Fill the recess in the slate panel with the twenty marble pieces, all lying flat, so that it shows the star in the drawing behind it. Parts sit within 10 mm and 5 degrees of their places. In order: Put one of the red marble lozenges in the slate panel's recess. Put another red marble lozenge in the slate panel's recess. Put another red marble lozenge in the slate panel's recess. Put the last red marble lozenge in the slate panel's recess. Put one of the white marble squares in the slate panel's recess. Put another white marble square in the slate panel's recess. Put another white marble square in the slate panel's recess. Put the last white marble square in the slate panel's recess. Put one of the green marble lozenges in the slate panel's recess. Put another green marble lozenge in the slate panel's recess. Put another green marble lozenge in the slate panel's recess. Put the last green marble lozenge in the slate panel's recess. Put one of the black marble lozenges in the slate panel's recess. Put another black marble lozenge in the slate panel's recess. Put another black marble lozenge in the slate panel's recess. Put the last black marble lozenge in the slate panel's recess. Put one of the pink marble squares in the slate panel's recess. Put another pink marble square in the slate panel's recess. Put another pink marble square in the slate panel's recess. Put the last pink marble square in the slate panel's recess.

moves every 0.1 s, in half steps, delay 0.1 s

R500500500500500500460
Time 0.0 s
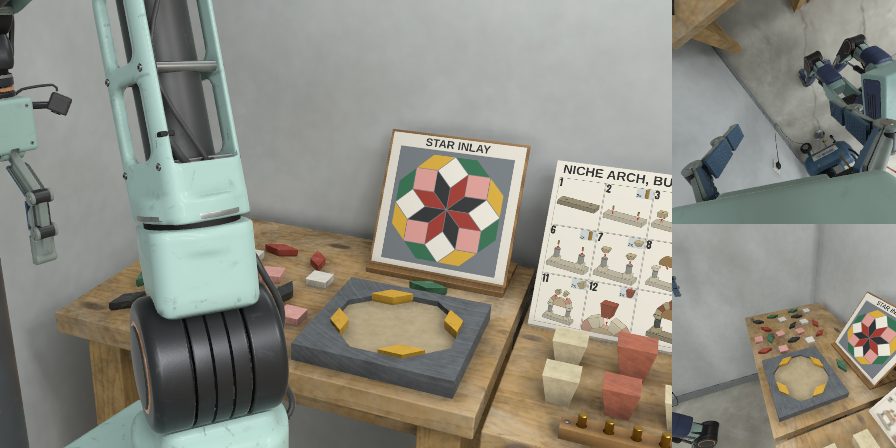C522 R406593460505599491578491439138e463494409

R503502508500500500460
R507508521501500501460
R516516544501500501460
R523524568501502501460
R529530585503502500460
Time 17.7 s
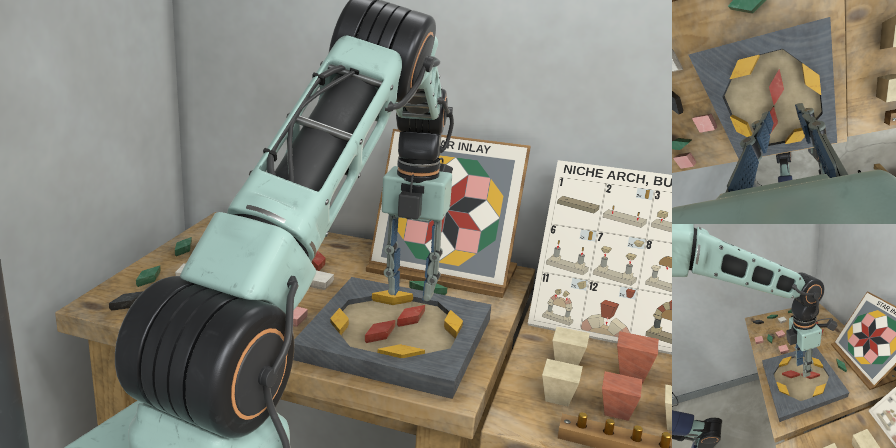C522 R535634527500600500594500467043e515529448

B503506500
B506510500
B508514500
B510519500
B512522500
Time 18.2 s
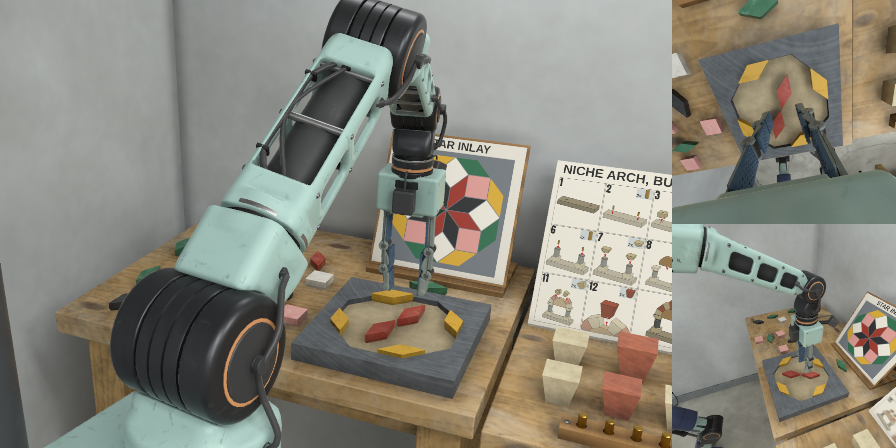C522 R531634533500600500594500467043e512529454

B514525499
B515528499
B517531500
B518533500
B519535499
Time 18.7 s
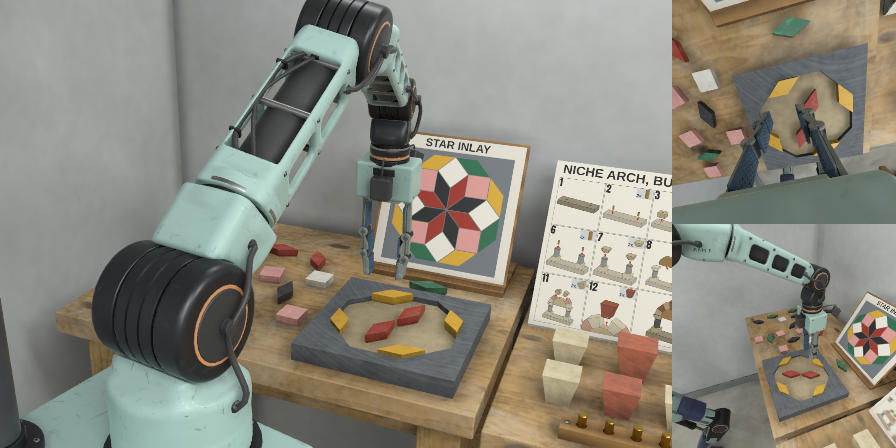C522 R523634549500600500594500467043e503529470

B520537499
B520537500
B520538500
B520537500
B520536499
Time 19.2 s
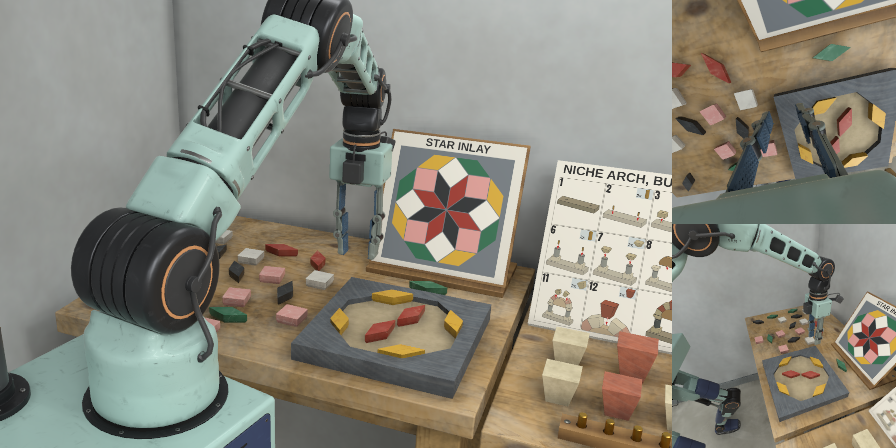C522 R512634569500600500594500467043e492529491

B520536499
B519535500
B518533500
B517530500
B515527500
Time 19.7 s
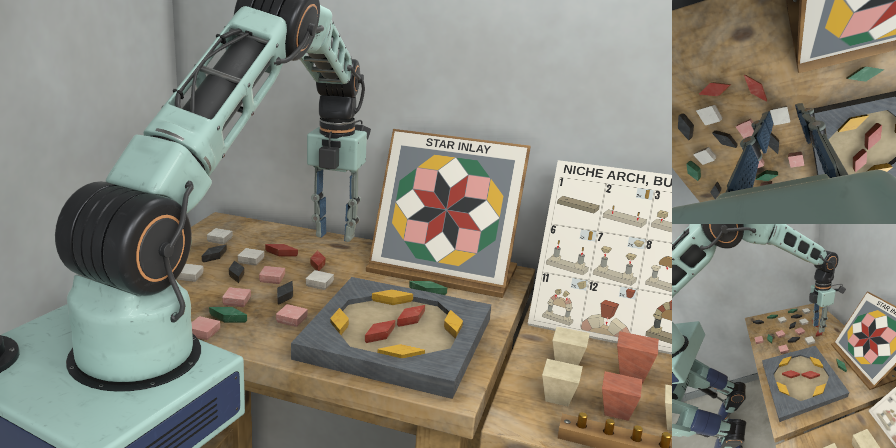C522 R502634588500600500594500467043e482529509

B513524500
B511521499
B509517499
B507513500
B505509500
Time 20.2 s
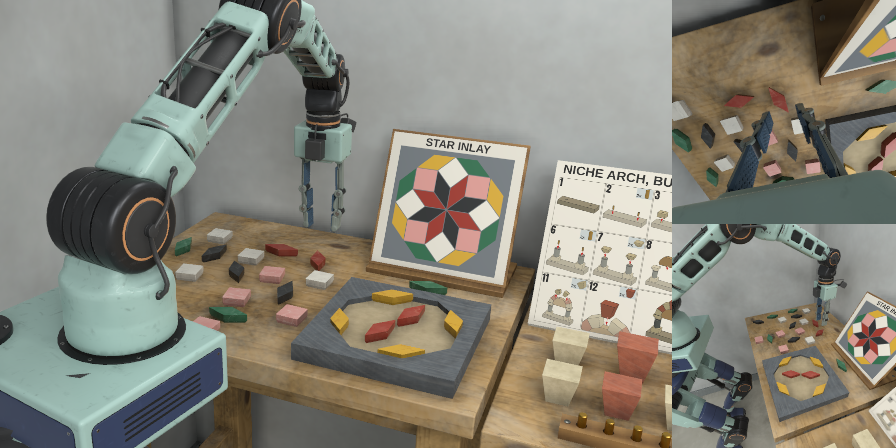C522 R497634599500600500594500466043e476529520

B503505500
hold
hold
R496526501
R492552503
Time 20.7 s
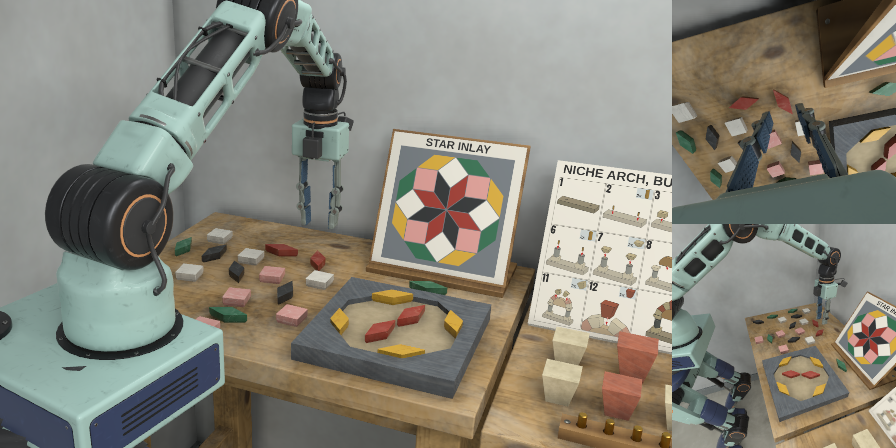C522 R496636600500600500594500466043e476530522

R492560503500498500500
R496548501
R499528499
hold
hold
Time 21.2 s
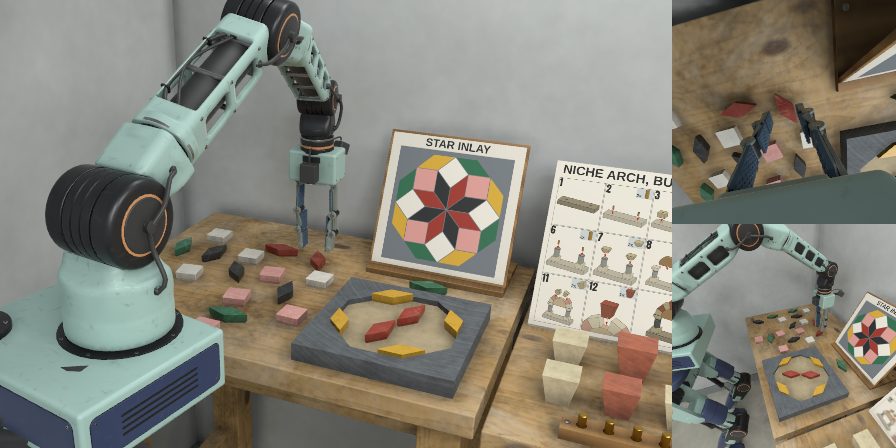C522 R495646600500600500594500467043e477534525

R504504496
R507510496501502501500
R506514497
R501516499
R501520499
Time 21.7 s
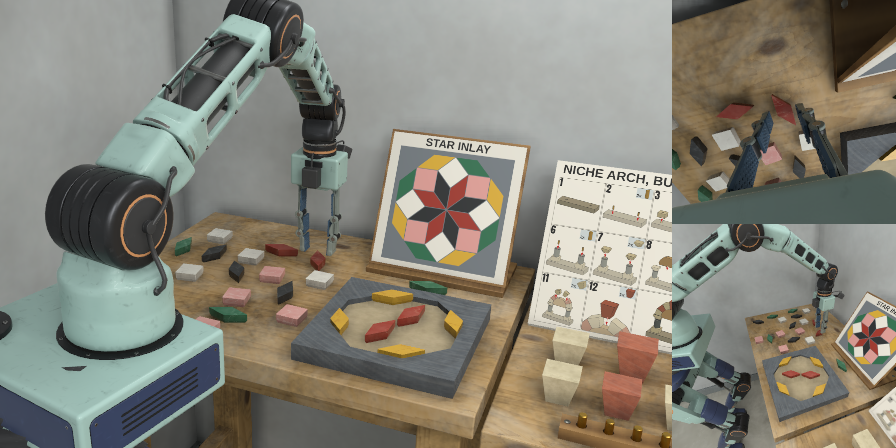C522 R495649599499600501594501466043e478535525

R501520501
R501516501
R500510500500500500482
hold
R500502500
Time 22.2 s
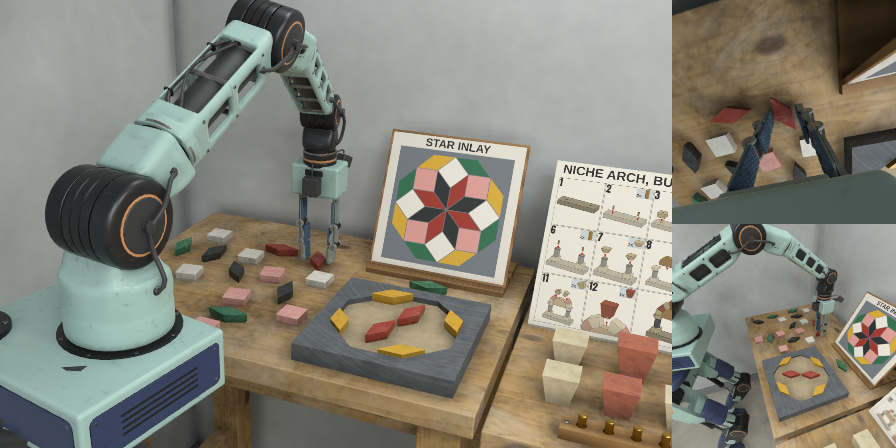C522 R496653599499600501594501466031e478537526

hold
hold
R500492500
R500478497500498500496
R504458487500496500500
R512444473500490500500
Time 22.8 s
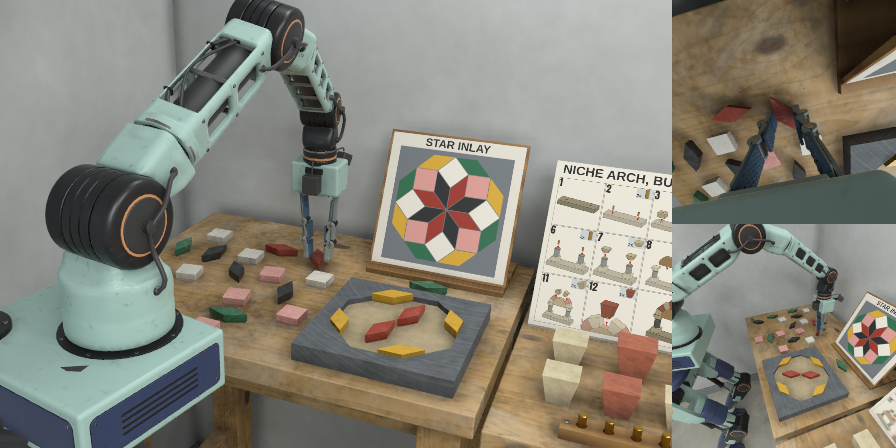C522 R496649599499600501595501467028e478533524

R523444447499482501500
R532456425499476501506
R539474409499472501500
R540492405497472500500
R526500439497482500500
